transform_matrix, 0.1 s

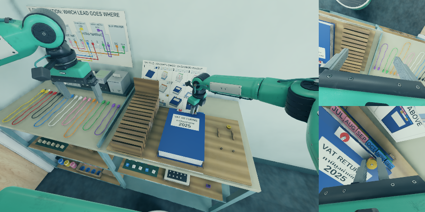R 707 -106 96, 0 0 -100, 77 -64 0, 23. L 435 324 379, 0 0 -100, 0 100 0, 110. Base. Camera 137 14 676, 70 11 -70, 16 -99 0
right matrix: 0.638 0.770 0.003 0.707 0.770 -0.638 -0.002 -0.106 0.001 0.003 -1.000 0.096; gripper: 0.023
left matrix: -1.000 0.000 -0.002 0.435 0.000 1.000 -0.002 0.324 0.002 -0.002 -1.000 0.379; gripper: 0.110
base: 0.000 0.000 0.000

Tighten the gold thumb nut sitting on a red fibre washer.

right matrix: 0.911 0.413 0.005 0.707 0.413 -0.911 -0.004 -0.107 0.003 0.006 -1.000 0.096; gripper: 0.000
left matrix: -1.000 0.000 -0.003 0.435 0.000 1.000 -0.001 0.324 0.003 -0.001 -1.000 0.379
